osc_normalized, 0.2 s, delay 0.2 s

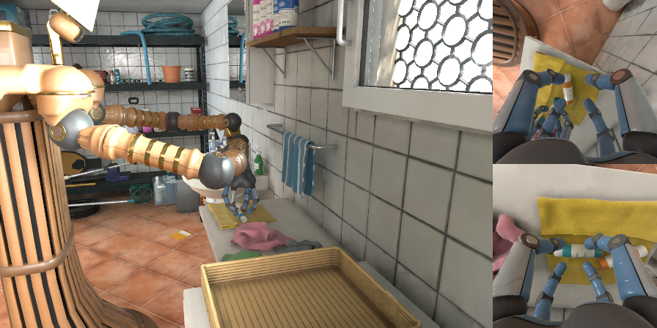R 663 -47 50, 0 0 -100, 68 73 0, 58, tips 0 -39 179, 38 0 178, 0 38 179, -39 0 179. L 684 125 116, 0 0 -100, 39 92 0, 60, tips 0 40 179, 40 0 179, 0 -40 179, -40 0 179. Base. Camera 264 -1393 611, 29 92 -25, 95 -31 -1

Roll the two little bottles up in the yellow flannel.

[-0.074, -0.086, 0.080, 0.000, 0.000, 0.000, 0.41, 0.000, 0.000, 0.000, 0.000, 0.000, 0.000, 0.000, 0.000, 0.000, 0.000, 0.000, 0.000, -0.014, -0.110, -0.073, 0.000, 0.000, 0.000, 0.38, 0.000, 0.000, 0.000, 0.000, 0.000, 0.000, 0.000, 0.000, 0.000, 0.000, 0.000, 0.000, 0.000, 0.000, 0.000]
